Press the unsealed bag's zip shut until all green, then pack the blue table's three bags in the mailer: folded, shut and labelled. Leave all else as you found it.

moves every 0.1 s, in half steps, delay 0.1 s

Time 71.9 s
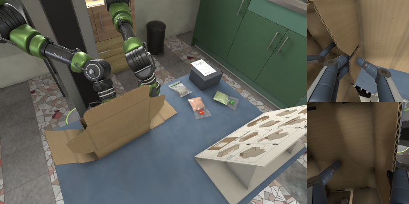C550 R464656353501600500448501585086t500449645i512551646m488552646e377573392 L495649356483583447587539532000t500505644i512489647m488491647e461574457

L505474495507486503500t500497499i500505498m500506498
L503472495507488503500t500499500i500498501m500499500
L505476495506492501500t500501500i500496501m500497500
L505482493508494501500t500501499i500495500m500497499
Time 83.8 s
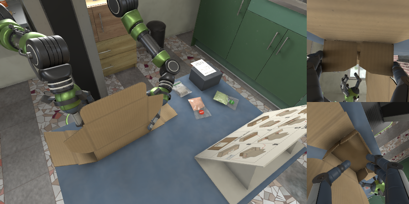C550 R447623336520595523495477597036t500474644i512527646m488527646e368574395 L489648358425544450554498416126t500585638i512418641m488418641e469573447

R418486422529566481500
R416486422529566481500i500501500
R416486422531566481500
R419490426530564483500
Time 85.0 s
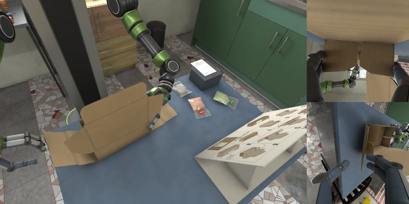C550 R413634304566571524551434555039t500472646i512528646m488528647e371573385 L489648358425544451554498416126t500586637i512419641m488418641e469573447

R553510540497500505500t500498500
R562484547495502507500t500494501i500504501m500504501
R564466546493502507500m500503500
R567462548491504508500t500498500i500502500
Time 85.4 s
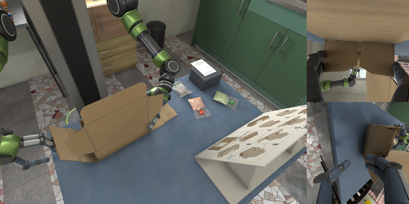C550 R421638309564573523553436555036t500473645i512526646m488526647e371574388 L489648358425544451554498416126t500586637i512419641m488419641e469573447

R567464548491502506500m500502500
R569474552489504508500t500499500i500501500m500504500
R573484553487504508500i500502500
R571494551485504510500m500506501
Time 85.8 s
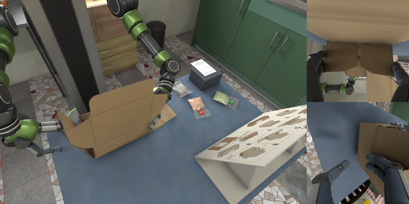C550 R432632317561577518557441558039t500471645i512527646m488525646e369574394 L490648358425544450554498416126t500587637i512420642m488419642e470573447

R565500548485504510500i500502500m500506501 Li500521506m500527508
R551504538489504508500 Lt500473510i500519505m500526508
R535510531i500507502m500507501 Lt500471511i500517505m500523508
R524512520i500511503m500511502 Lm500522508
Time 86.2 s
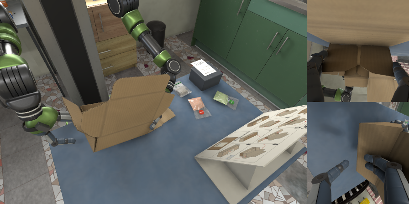C550 R441630323558581511561448560035t500470646i512521644m488523645e367574397 L491649359425544450555498416126t500587637i512423643m488419641e470573447

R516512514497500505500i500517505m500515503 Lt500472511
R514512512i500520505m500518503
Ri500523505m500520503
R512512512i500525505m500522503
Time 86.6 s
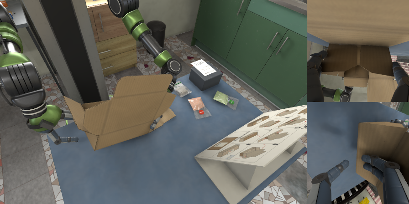C550 R442631324558581510561449561031t500470646i512517643m488520644e367574397 L491649359425544450555498417126t500586637i512423643m488418641e470573447

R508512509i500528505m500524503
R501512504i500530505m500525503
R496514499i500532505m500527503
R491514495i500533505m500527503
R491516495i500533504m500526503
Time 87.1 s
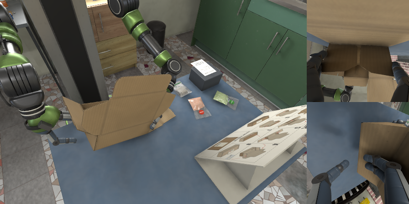C550 R441631323557582510562450561037t500470646i512522645m488525645e367574397 L491648359425543450555498416126t500586637i512422643m488418641e470573447

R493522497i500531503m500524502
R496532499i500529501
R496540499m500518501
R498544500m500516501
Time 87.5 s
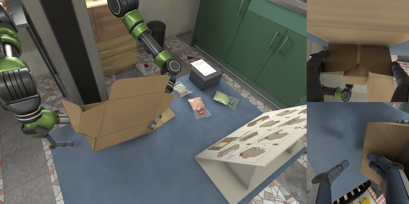C550 R438634321557582509562450561046t500470646i512531647m488534647e367574397 L491648358425544450555498416126t500585638i512422643m488418641e470573447

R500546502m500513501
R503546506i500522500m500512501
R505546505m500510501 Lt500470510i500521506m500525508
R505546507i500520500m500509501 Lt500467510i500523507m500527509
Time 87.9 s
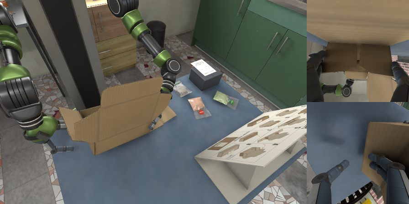C550 R437641320557582509562450561047t500470646i512533648m488535647e368574397 L491648358425544450555498416126t500585638i512421642m488418641e470573447

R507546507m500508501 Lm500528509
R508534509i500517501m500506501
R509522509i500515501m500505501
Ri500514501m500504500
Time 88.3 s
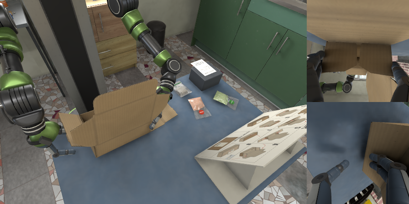C550 R436647320558581510561449561047t500470646i512534647m488535648e368574396 L491648358426545450554498416126t500584638i512419641m488418641e470573447

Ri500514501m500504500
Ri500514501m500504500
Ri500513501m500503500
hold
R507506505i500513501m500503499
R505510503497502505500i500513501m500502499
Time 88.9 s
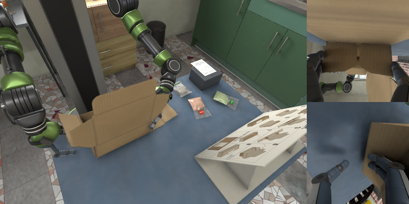C550 R437647320558581510561449561044t500470646i512531648m488532648e368574396 L491648358426545450554497416126t500584638i512419641m488418641e470573447

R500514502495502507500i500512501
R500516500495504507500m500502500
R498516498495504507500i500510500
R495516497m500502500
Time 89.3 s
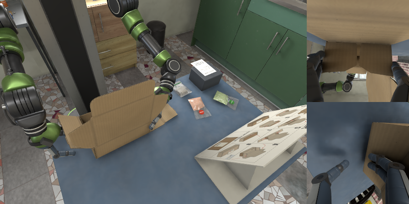C550 R436649320557582509562451561045t500470646i512533648m488531647e368574395 L491648358426545451554497416126t500584638i512419641m488418641e470573447

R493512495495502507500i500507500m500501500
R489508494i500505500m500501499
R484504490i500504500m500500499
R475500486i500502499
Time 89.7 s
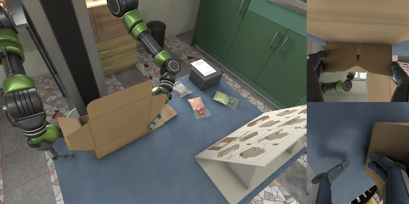C550 R434650319555583507563453561046t500470646i512536648m488531647e369574395 L490648358426545450554498416126t500584638i512419641m488418641e469573447

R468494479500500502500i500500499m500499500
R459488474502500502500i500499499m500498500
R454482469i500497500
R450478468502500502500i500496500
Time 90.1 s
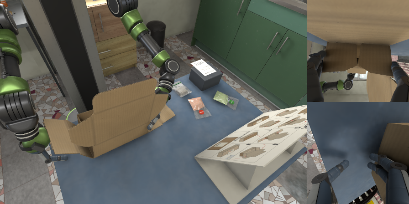C550 R429650315554584508564453561045t500470646i512535647m488530646e369574395 L489648358425544450554498416126t500584638i512421642m488418641e469573447

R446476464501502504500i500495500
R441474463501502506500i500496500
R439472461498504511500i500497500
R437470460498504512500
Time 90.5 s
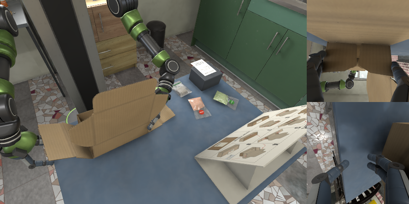C550 R420646309553585508565454560043t500470646i512530647m488529646e369574393 L489648358425544450555498416126t500584638i512421642m488418641e469573447

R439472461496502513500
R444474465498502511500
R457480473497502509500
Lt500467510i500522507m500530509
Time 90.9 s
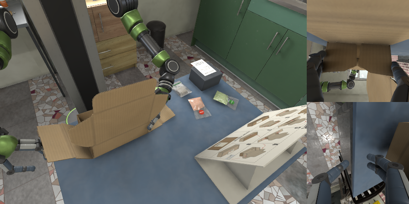C550 R410641302547588506569459560042t500470646i512529647m488529646e370574391 L489648358425544450554498416126t500584638i512421642m488418641e469573447

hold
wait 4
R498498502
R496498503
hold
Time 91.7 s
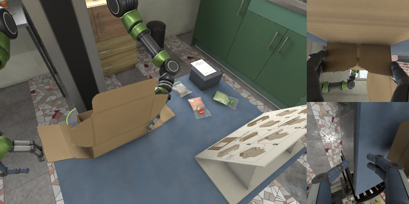C550 R408640301546589505570461560042t500470646i512529647m488529646e370574391 L489648358425544450555498416126t500584638i512421642m488418641e469573447

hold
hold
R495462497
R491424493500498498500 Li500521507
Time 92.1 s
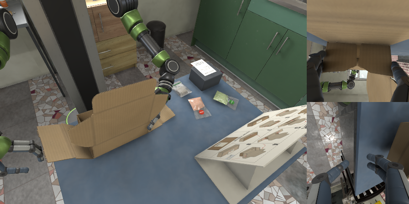C550 R408640301546589505570461560042t500470646i512529647m488529646e370574391 L489648358425544450555498416126t500584638i512421642m488418641e469573447

R486394488 L496500501502500500500
R486392488 L496500501504500497500
R488410490500498500500 L494500499507500493500
R491434493 L493500497509500491500
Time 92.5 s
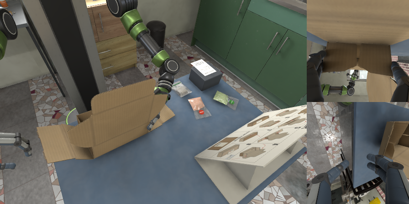C550 R406624299546588505569460560042t500470646i512529647m488529646e370574390 L489648358426546451555498416126t500584638i512421642m488418641e469573448

R495464497 L491502497510500488500
R500484500 L491502497510500488500
R517496507 L493502497510500488500
R539502514 L493502497510500488500
